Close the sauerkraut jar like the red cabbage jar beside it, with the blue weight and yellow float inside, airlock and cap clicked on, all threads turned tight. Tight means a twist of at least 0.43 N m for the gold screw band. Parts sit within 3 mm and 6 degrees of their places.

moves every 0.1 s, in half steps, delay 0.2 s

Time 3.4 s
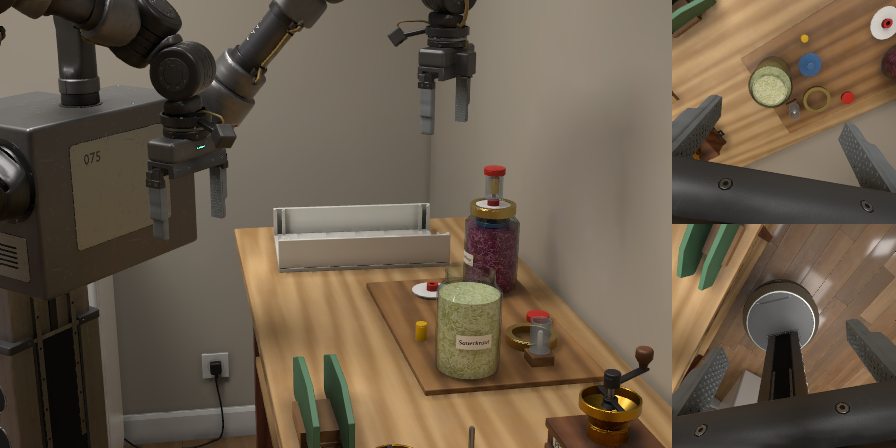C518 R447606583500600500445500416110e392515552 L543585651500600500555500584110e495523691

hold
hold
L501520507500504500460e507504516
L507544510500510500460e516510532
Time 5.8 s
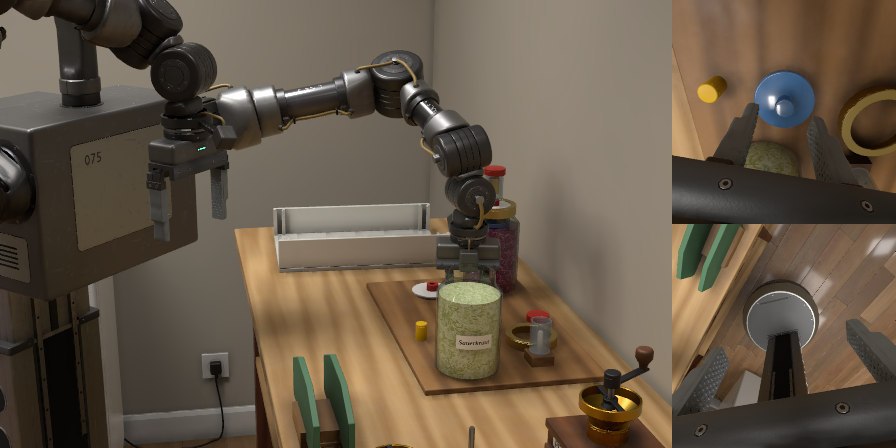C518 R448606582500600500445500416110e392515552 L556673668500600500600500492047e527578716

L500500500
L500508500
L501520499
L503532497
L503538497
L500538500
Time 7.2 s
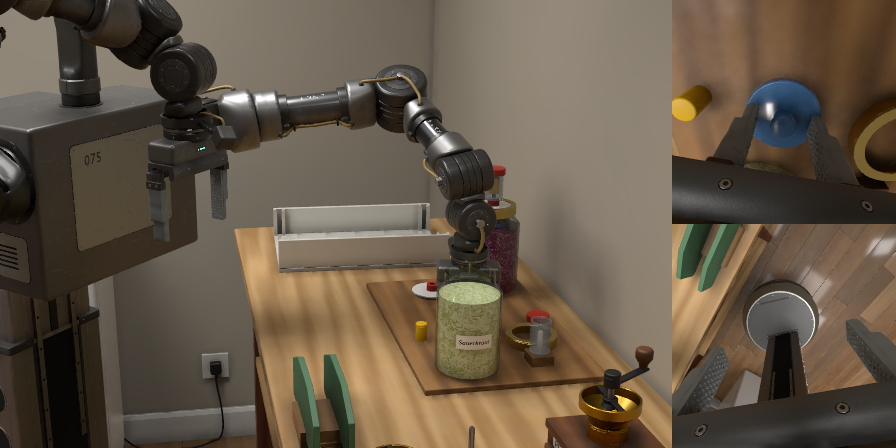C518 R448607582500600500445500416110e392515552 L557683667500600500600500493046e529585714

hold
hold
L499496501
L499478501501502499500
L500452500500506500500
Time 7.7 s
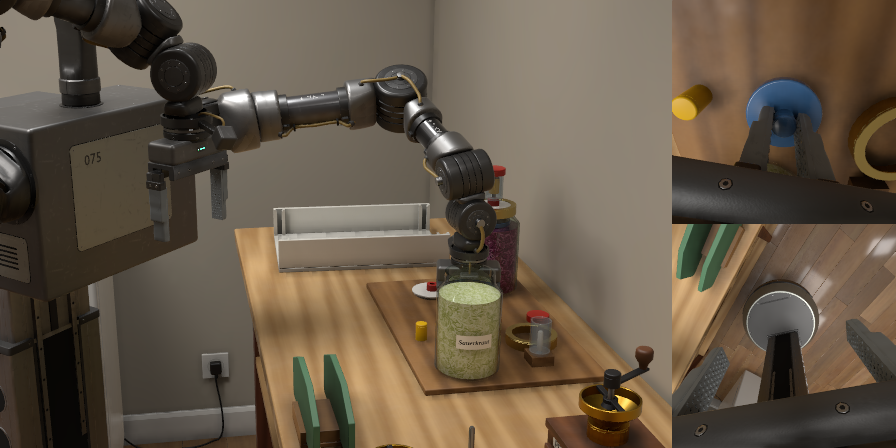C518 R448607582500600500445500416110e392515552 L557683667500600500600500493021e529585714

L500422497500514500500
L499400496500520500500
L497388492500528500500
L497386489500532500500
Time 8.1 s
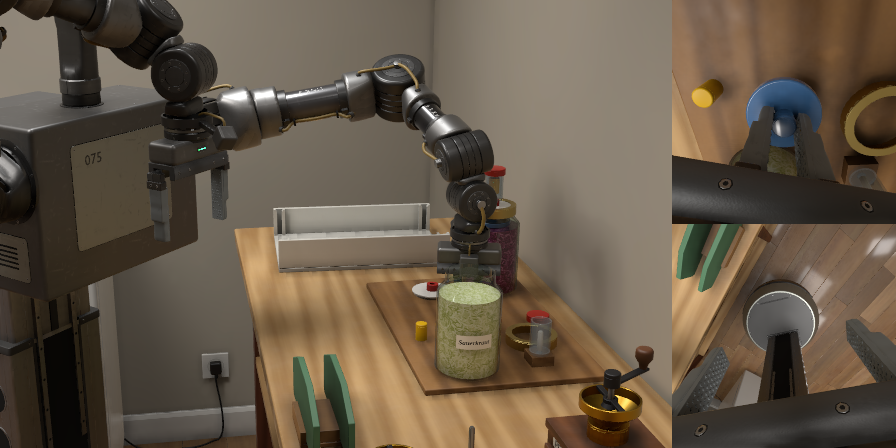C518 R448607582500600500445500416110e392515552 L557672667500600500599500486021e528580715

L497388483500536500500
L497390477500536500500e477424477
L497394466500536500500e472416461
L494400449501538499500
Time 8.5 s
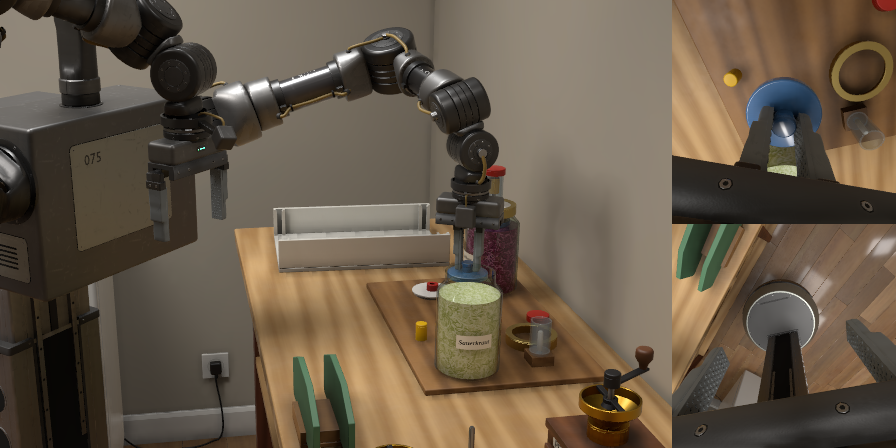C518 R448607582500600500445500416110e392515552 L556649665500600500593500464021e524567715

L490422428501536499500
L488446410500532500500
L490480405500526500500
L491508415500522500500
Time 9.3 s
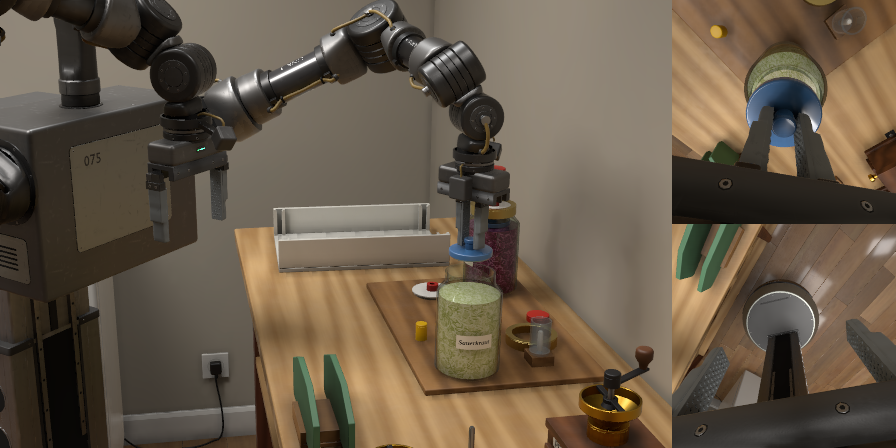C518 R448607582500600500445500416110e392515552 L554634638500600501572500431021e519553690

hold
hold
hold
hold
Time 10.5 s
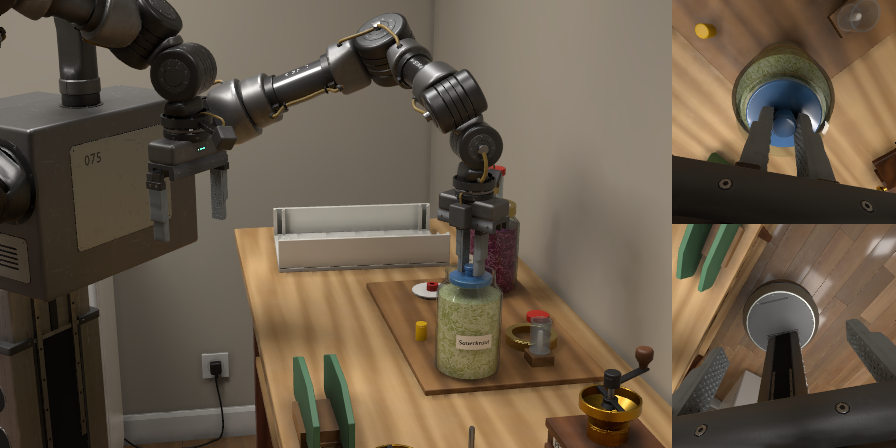C518 R448607582500600500445500416110e392515552 L554645638500600500572500430021e521559689

L499510499
hold
hold
L500500500
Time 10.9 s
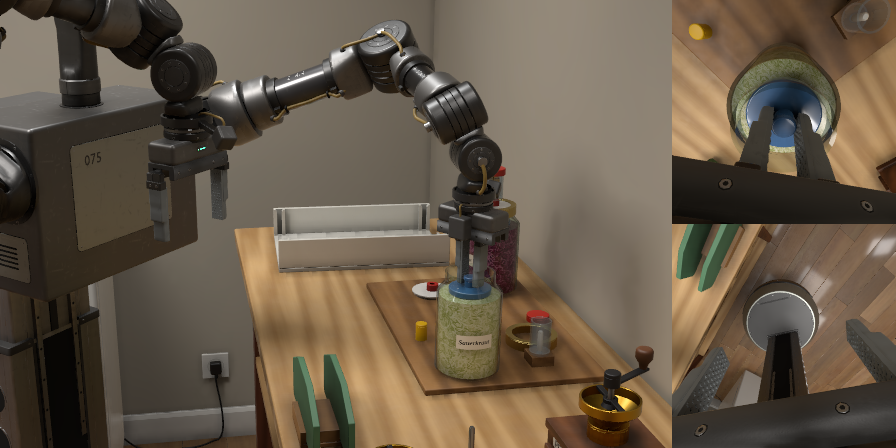C518 R448607582500600500445500416110e392515552 L554649638500600500572500431021e523562689

hold
L500500500500502500512
hold
L500488500
L500466500
L499444507
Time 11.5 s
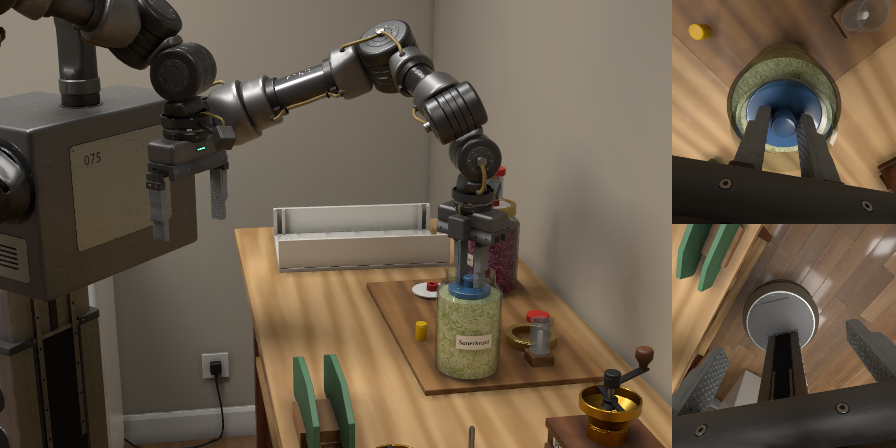C518 R447607582500600500445500416110e392515552 L554649638500600500571500430033e523562689

L499430518500498500500
L497438545500498500513
L496464578500498500500
L495498605500496500500e499492603
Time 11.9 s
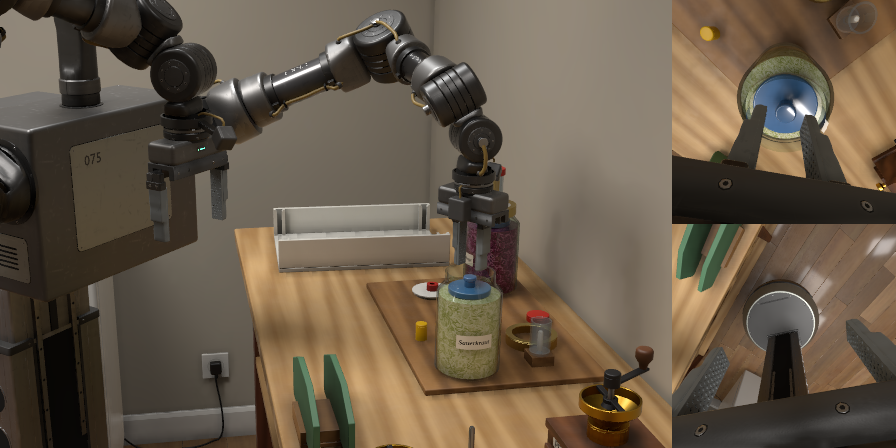C518 R448607582500600500445500416110e392515552 L553639639500600500572500430033e521556691

L495522613e501508607
L495538613499496501500e501520607
L495544610500496500500
L493548606501496501500
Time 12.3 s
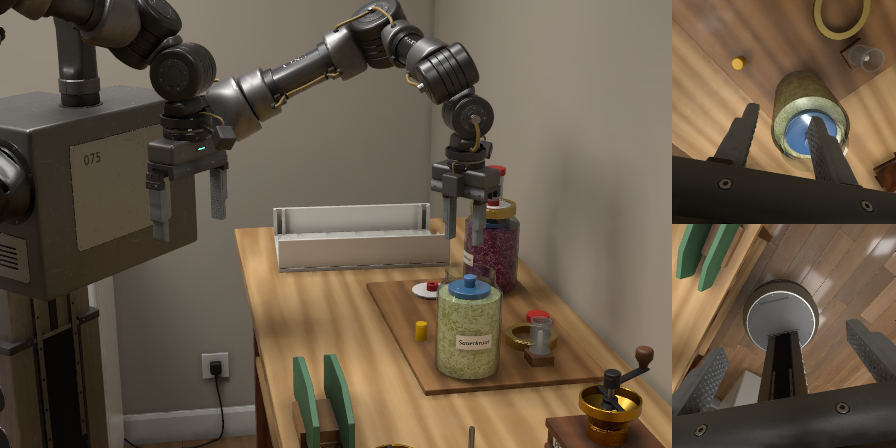C518 R448606582500600500445500416110e392515552 L552636658501600500573499432046e520554709

L495550605501496501500
L495552605500494500500
L495552605
L495554605500496500500
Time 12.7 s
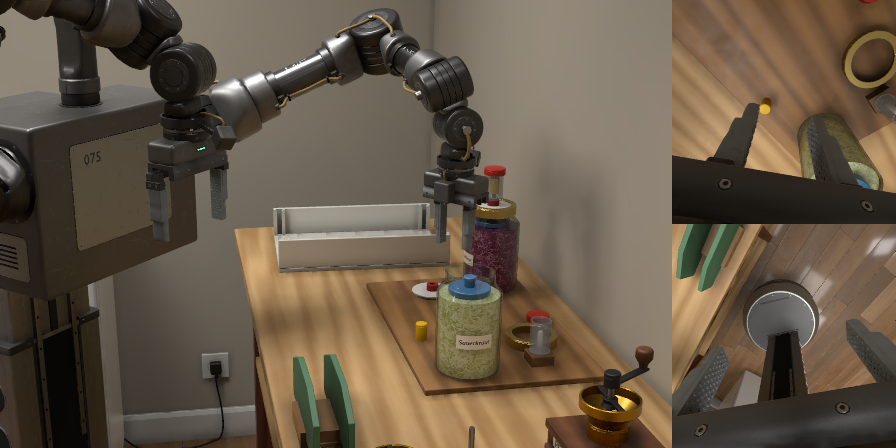C518 R447607582500600500445500416110e392515552 L551646680500600500575500434046e519561729

L493554603501496501500e474542578
L495556602503496500500
L495556602501496499500e468560575
L495556596500496500500e466564571
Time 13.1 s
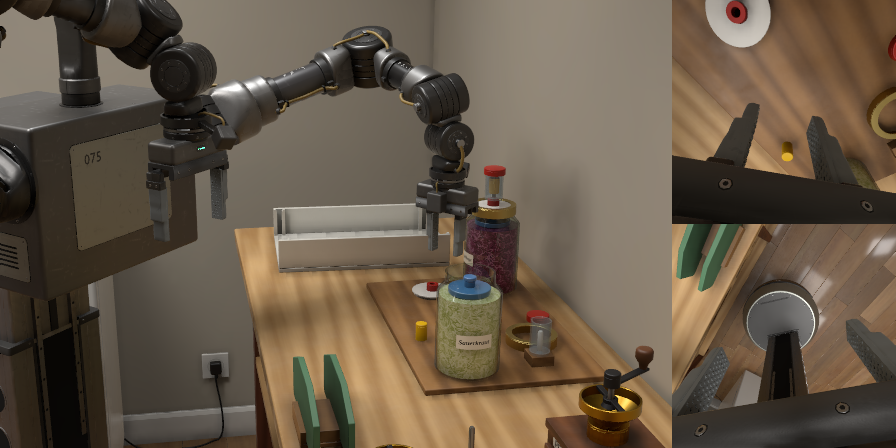C518 R448607583500600500445500416110e392515552 L550657701500600499577500436046e514571747

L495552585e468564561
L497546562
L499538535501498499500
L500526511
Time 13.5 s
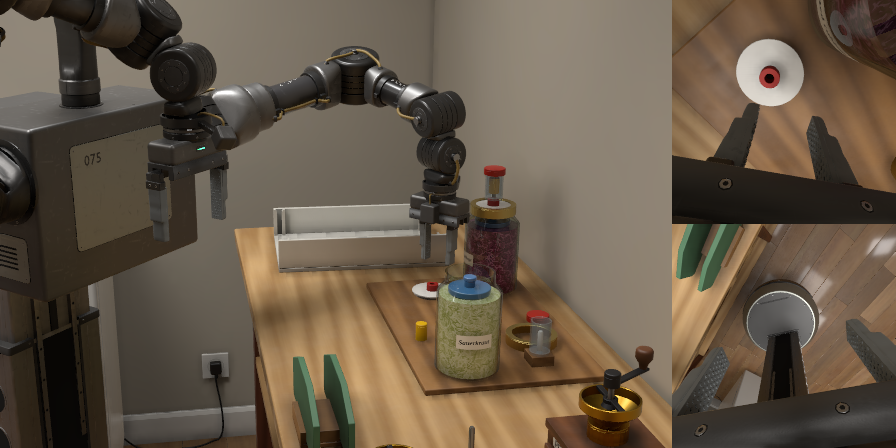C518 R447607582500600500445500416110e392515552 L549667718500600499578500438046e507583761

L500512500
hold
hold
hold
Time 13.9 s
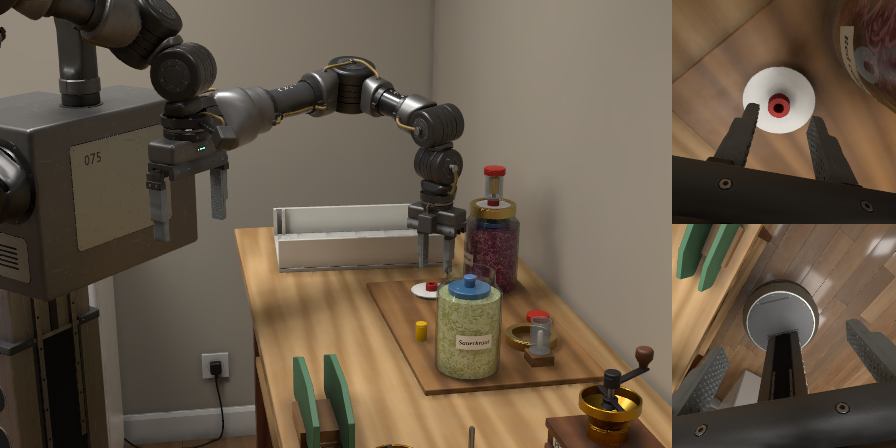C518 R448607582500600500445500416110e392515552 L548674725500600500579500439046e506587764

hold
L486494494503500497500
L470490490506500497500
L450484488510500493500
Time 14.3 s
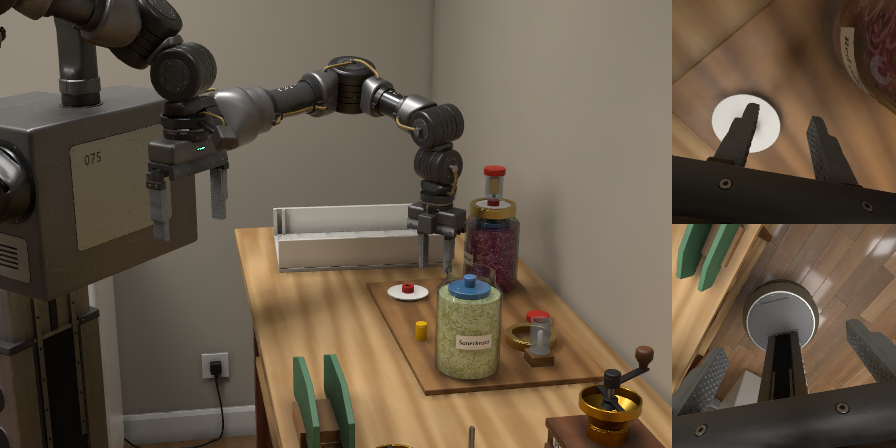C518 R448606583500600500445500416110e392515552 L548674725500600500579500439046e506587764

L439484485513500490500
L442488485513500490500
L456496487510500493500
L475510494
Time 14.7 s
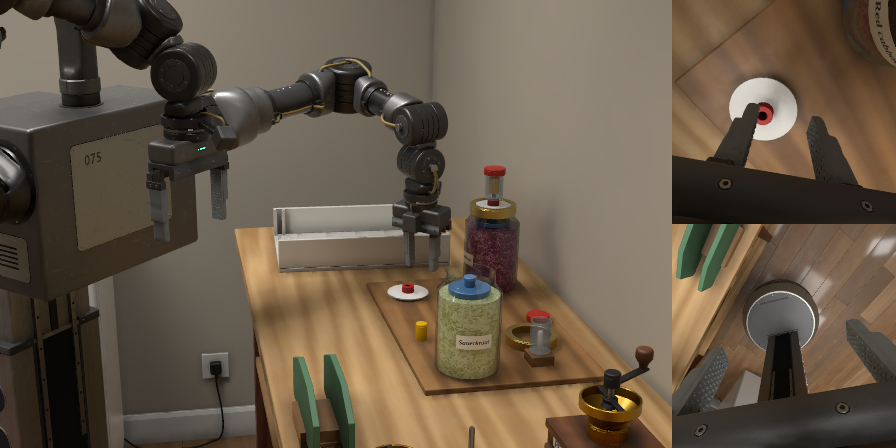C518 R448607582500600500445500416110e392515552 L540672723505600506579500439046e504587766

L492520500501500499500
L499518501
hold
L500500500
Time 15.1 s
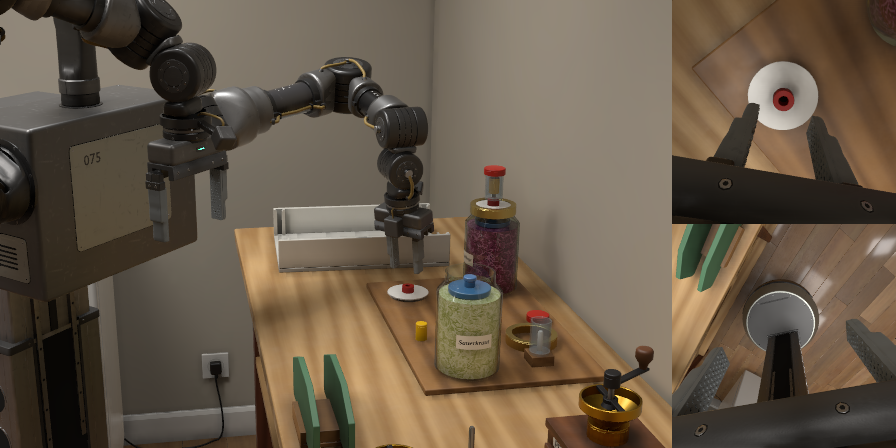C518 R447607582500600500445500416110e392515552 L534673721509599511579500438046e504587765

hold
hold
hold
L500514503
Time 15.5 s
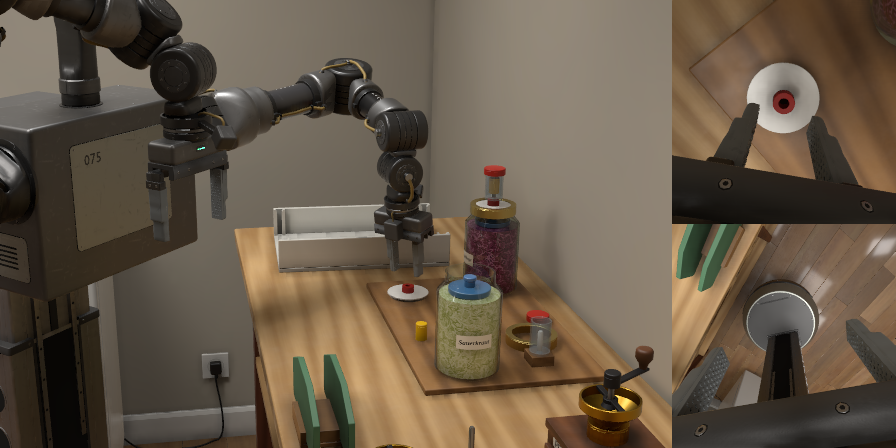C518 R447606582500600500445500416110e392515552 L534674721509599510579500438046e504588765

L501526504
L503536506
L504538504
L503534503
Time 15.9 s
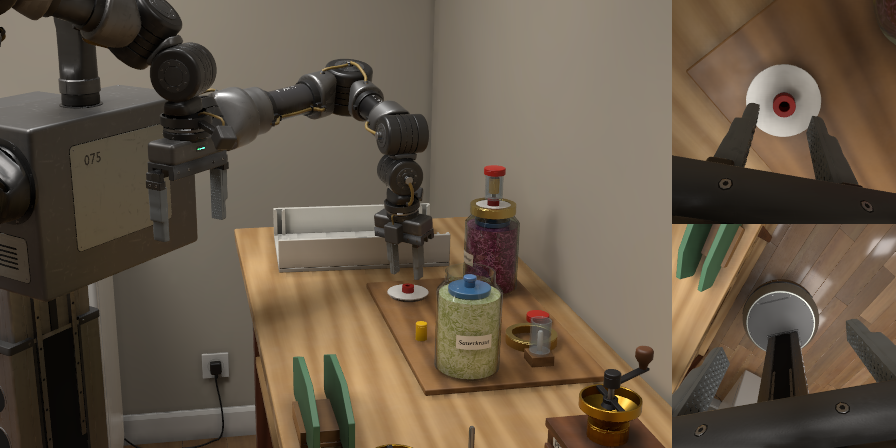C518 R447606582500600500445500416110e392515552 L534677722509599510579500439046e504589765

L503526503e504514496
L500512503501500499500e501512499
L499504501
L499498499500500500500
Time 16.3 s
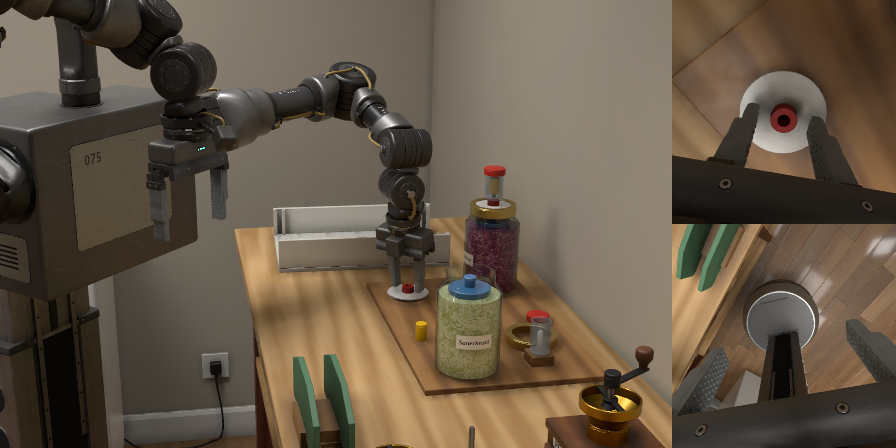C518 R448606582500600500445500416110e392515552 L535683722509599511579500438046e505591764

L500498500500500500470
hold
L500500500
hold
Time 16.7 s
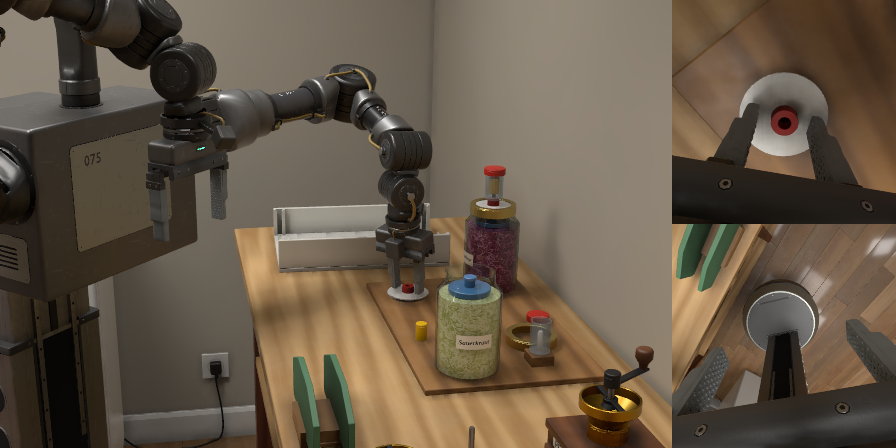C518 R447606582500600500445500416110e392515552 L535684722509599511579500439046e505591764

hold
hold
L500498497
L500486494
L500470489500502500500
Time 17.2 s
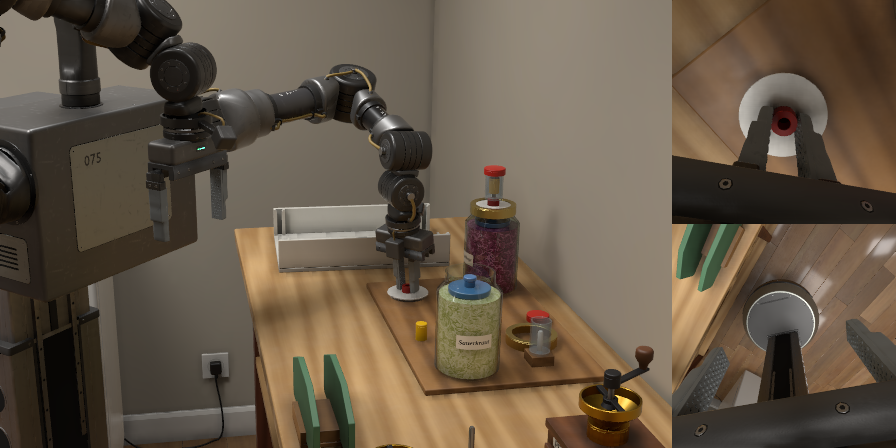C518 R448607582500600500445500416110e392515552 L535684722509599511579500439022e505591764

L505454469500506500500
L510446445500510500500
L517436421500516500500
L518432411501520501500
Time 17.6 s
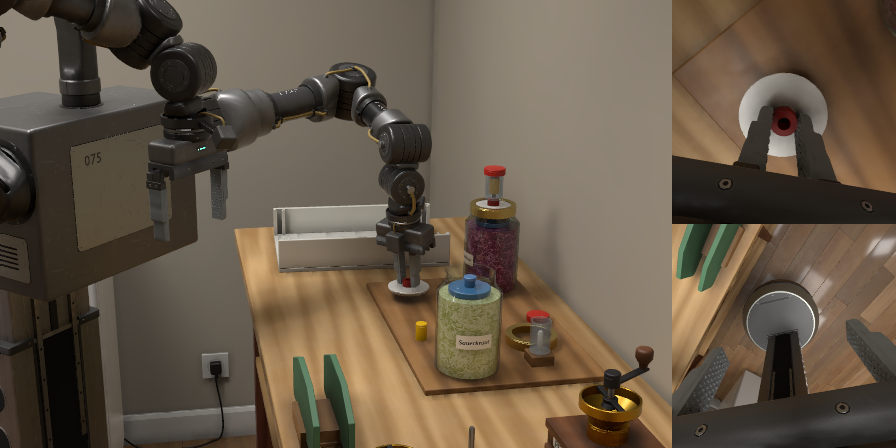C518 R448606583500600500445500416110e392515552 L535679720509599511578500437022e506589763

L519432407501522501500e539442426
L518434408499522501500e531430421
L519432407499524501500e525430418
L518434408500526500500e517428418
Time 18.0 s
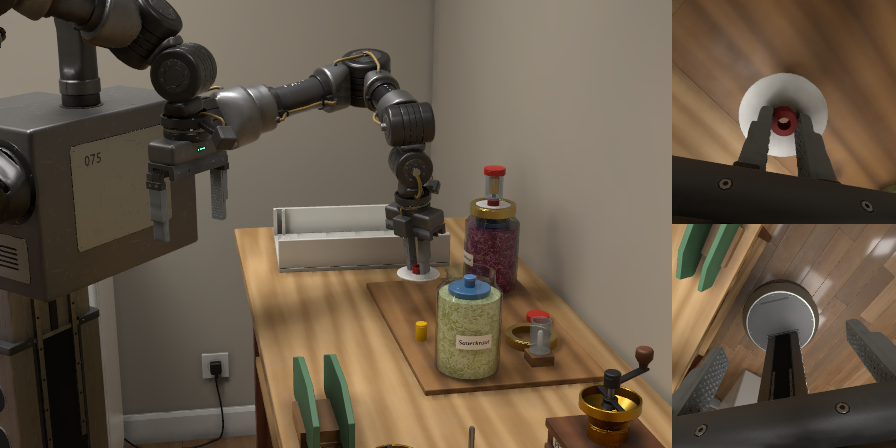C518 R448607582500600500445500416110e392515552 L539666703510599510569500428022e515580750

L519434407500526500500e509428417
L519434407499526499500e505434418
L521434405499528499500
L521436405500528500500
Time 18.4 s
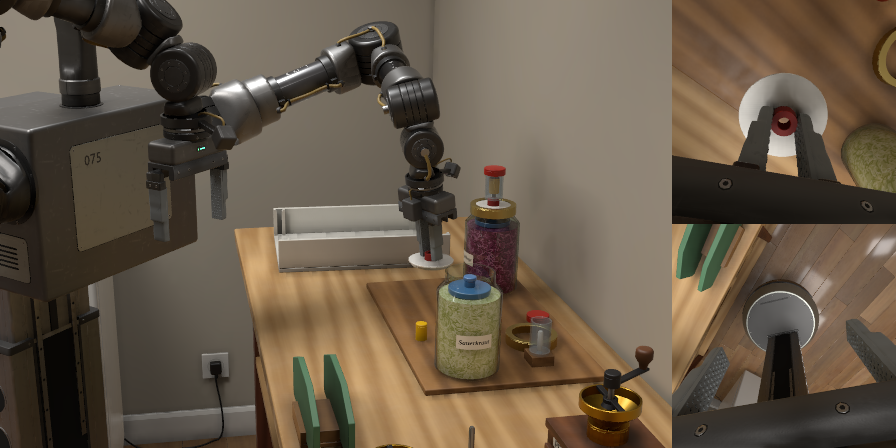C518 R448607582500600500445500416110e392515552 L543652684511599508555500417022e519565733

L522438404500526500500
L521444402500524500500
L522448398499522499500e490464405
L521458399499520499500e484466402
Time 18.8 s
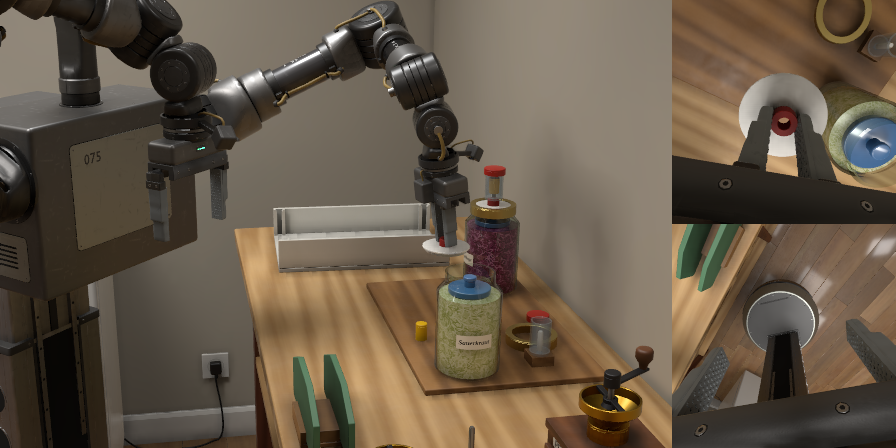C518 R448607582500600500445500416110e392515552 L547639665513599506539501408022e519555716

L519478407499516499500e488480407
L517502421500514500500
L512528450500508500500
L507544479500504500500
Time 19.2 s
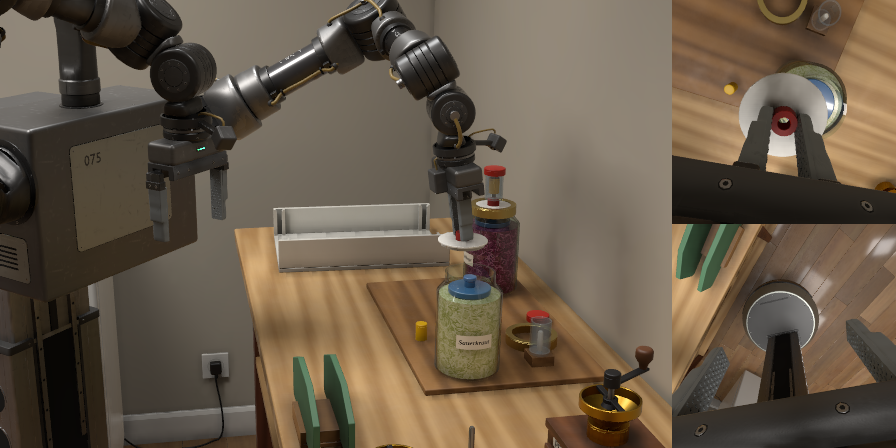C518 R447606582500600500445500416110e392515552 L552631645514599504525500403022e517549697

L503534497499502499500
hold
hold
hold
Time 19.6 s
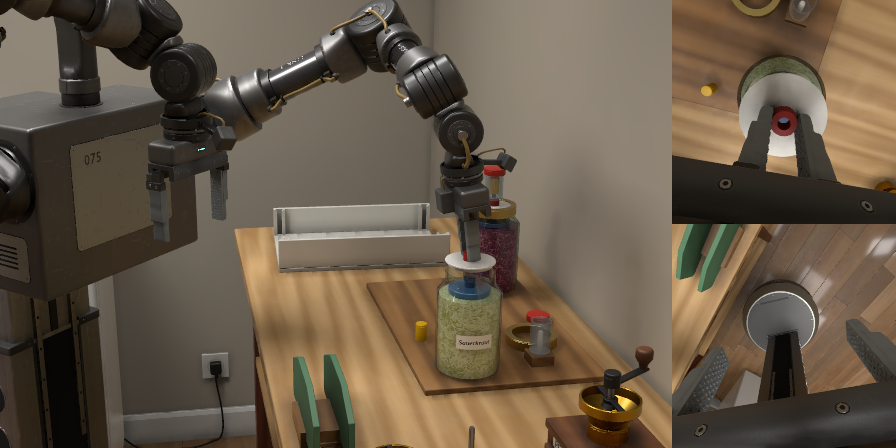C518 R448607582500600500445500416110e392515552 L554637638514599503521501402022e519553690

hold
hold
hold
L501500501
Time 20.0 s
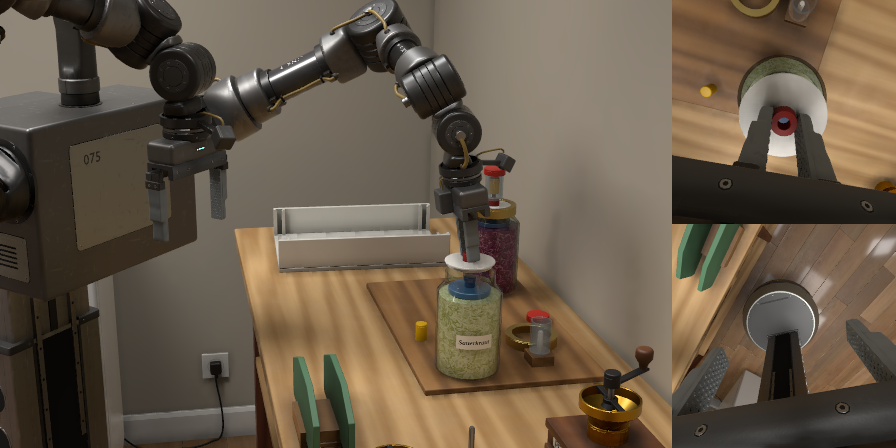C518 R447607582500600500445500416110e392515552 L553637638514599503521500402022e519553690

hold
hold
hold
L500508500
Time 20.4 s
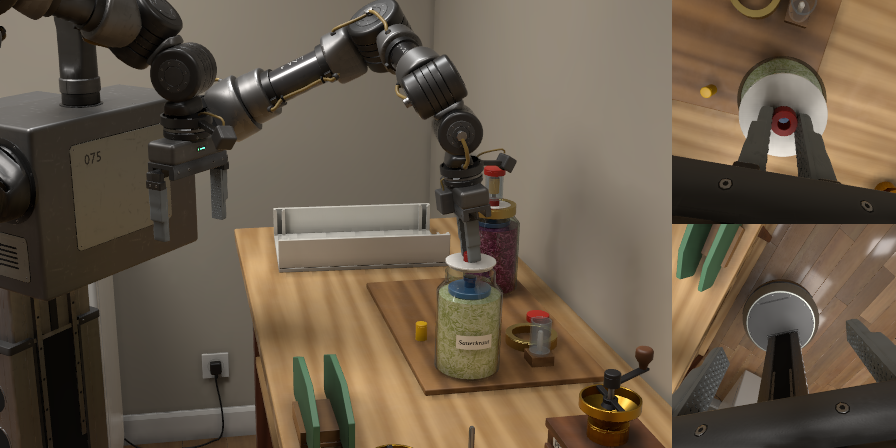C518 R448606582500600500445500416110e392515552 L554637638514599503521500402022e519553690

L501514501
L501516501
L500512500
L499512499
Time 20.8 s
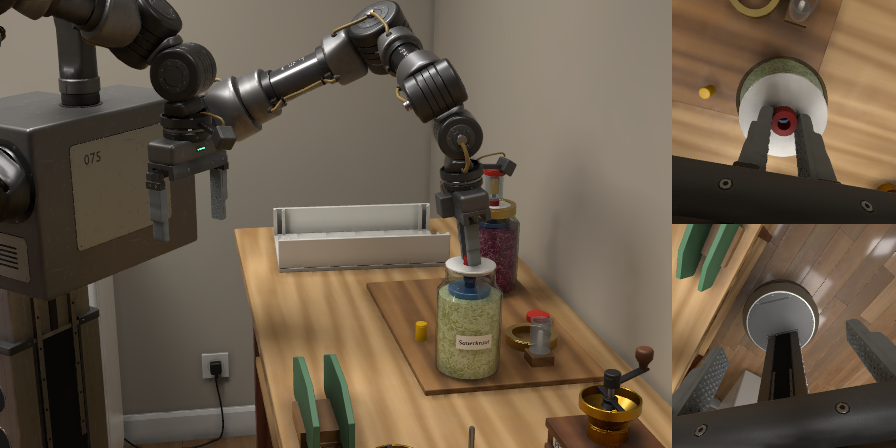C518 R447607582500600500445500416110e392515552 L554639638514599503521500402022e519554690

L500512500
L500508500
hold
hold
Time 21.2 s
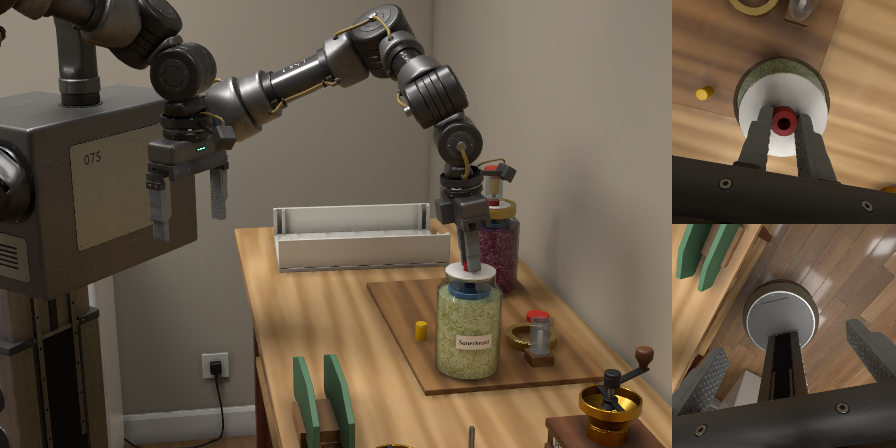C518 R447607582500600500445500416110e392515552 L554641638514599503521500402022e520555690

L500502500500500500514
hold
hold
hold
L499488501499500501540
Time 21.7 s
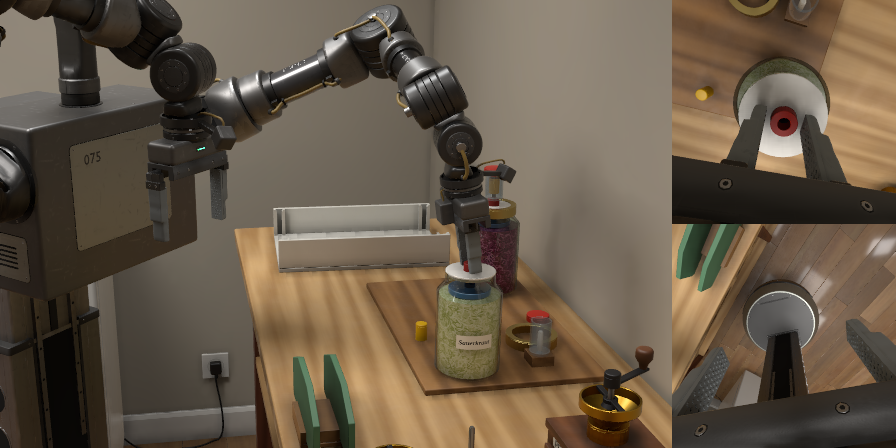C518 R447607582500600500445500416110e392515552 L554642638514599503521500402036e520555690

L497468500499498501540
L504456507500492500540
L516458515501484501540
L538478532500470503534
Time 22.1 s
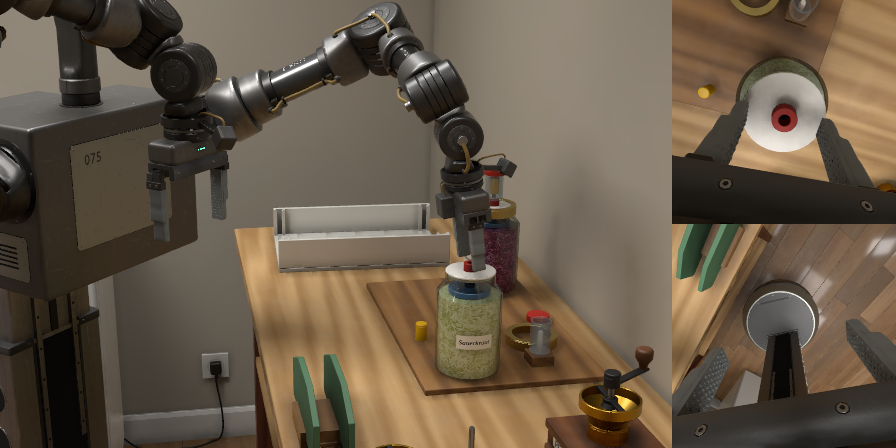C518 R448607582500600500445500416110e392515552 L554638638514599503522500402072e520554691

L561508549499456504500
L577536562497444506500
L580550565496434507500
L578560563494428506500
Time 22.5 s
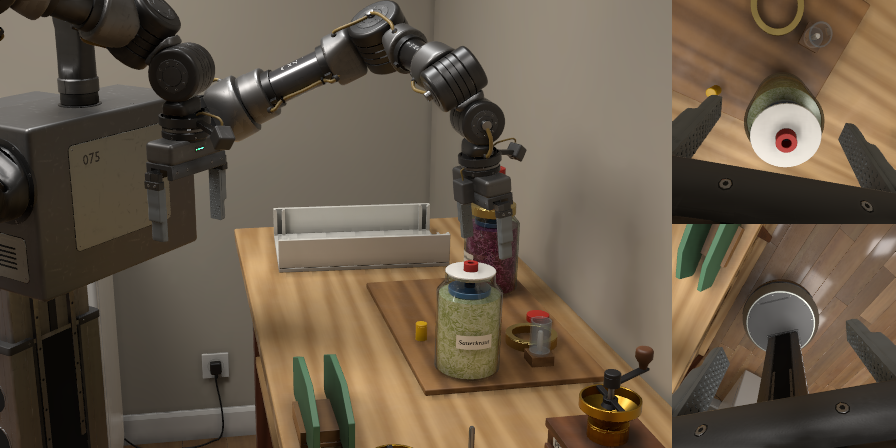C518 R447606582500600500445500416110e392515552 L562636646510599505544500410110e520554691

L571566556494426506500
L562576551496426504500
L554588542494428503500
L543598531493434501500
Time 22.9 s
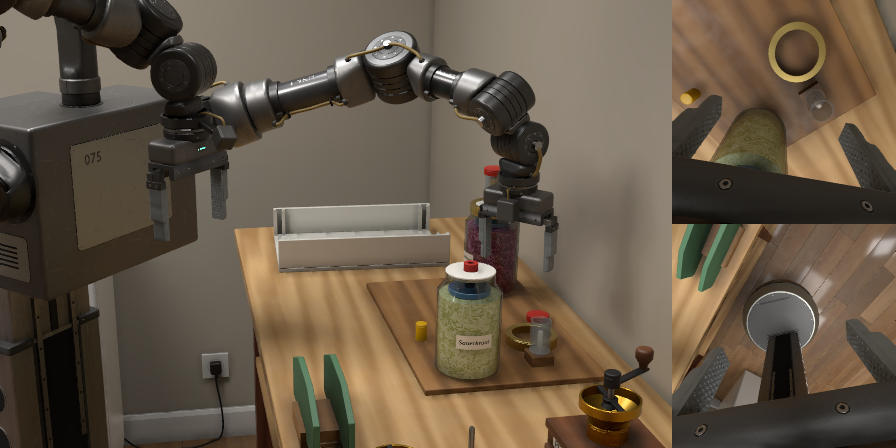C518 R448606582500600500445500416110e392515552 L578648658503600504582500443110e525567690

L531604522494442500500
L518596515494456500500e507572496
Re500502500 L507574507497474500500e506550500
L501548501499488499500
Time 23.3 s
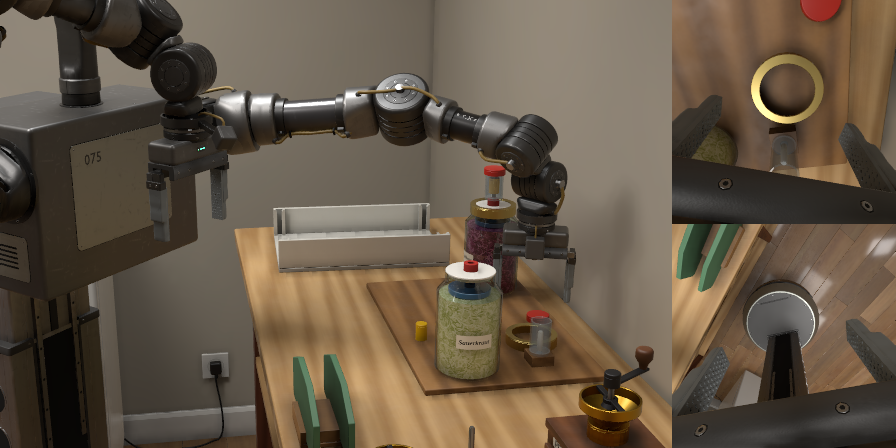C518 R448607582500600500445500416110e392515552 L585668664500600501599500484110e528585686

L499522499
hold
L500498500500500500500
hold
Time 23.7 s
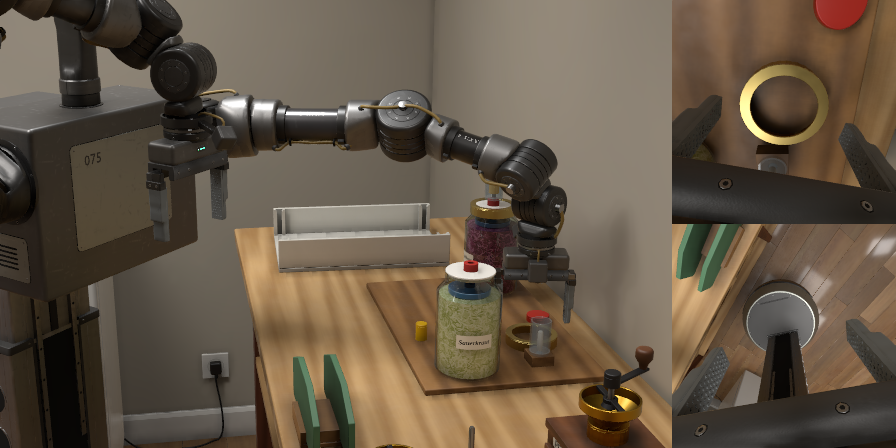C518 R448606582500600500445500416110e392515552 L586676665500600500600500492110e529592686

hold
hold
hold
hold
L499498499
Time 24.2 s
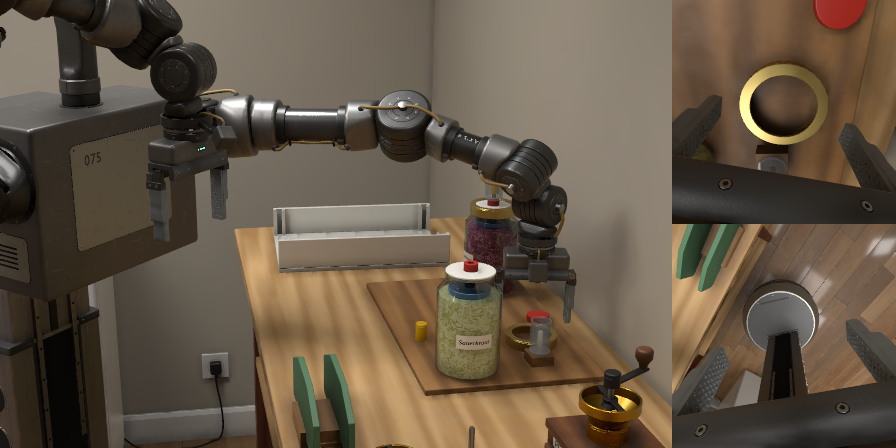C518 R448607582500600500445500416110e392515552 L586676665500600500600500493110e529592686

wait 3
L500514500
L500528500
L500538500
L501538499
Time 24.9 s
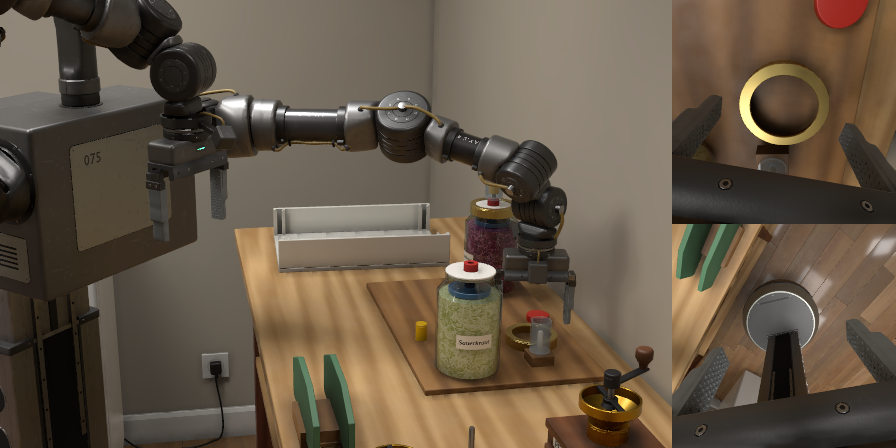C518 R447606582500600500445500416110e392515552 L586678664500600500600500492110e529592686

L500534500
L500524500500500500471
L500514500
hold
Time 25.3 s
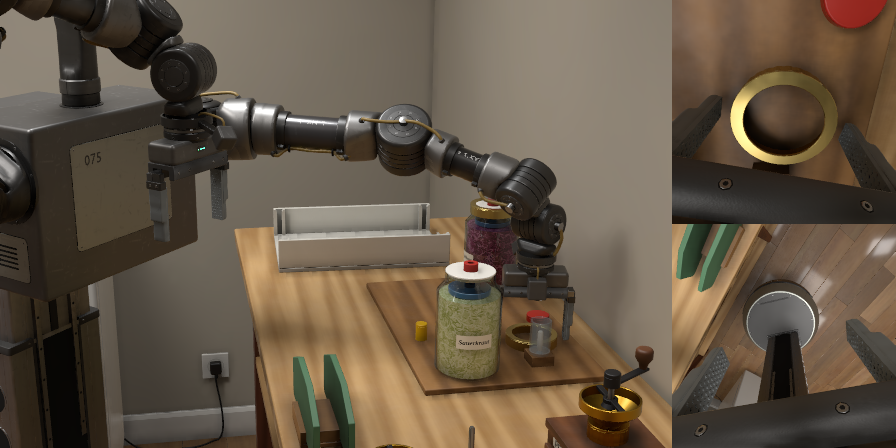C518 R448607582500600500445500416110e392515552 L586685665500600500600500493110e529598684

hold
L500494500
L500474500
L500448500
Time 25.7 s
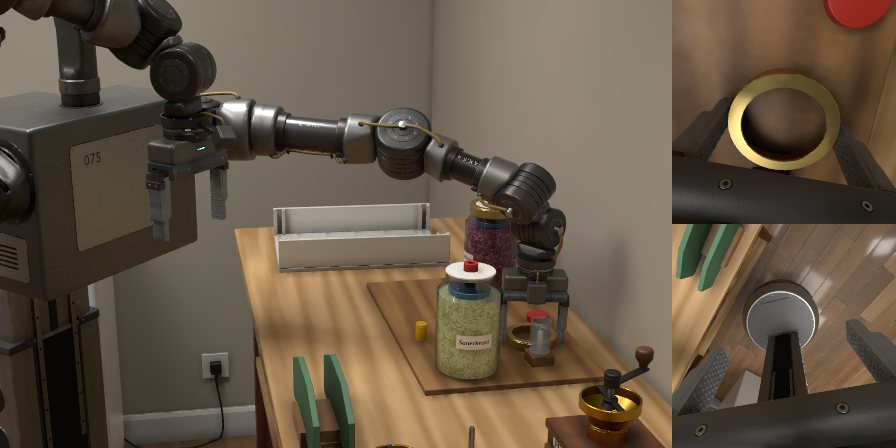C518 R447607582500600500445500416110e392515552 L586686664500600500600500492091e528600684

L499418499
L497396500
L494384500
L494382500
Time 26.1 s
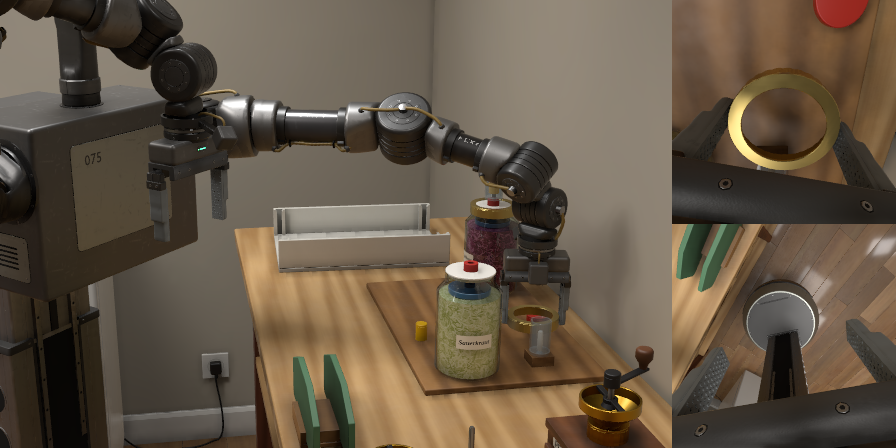C518 R448607582500600500445500416110e392515552 L586675664500600500600500493091e529593686

L493380499e484416499
L490380499e480414494
L484380499e475412492
L480380500500496500500e472418492
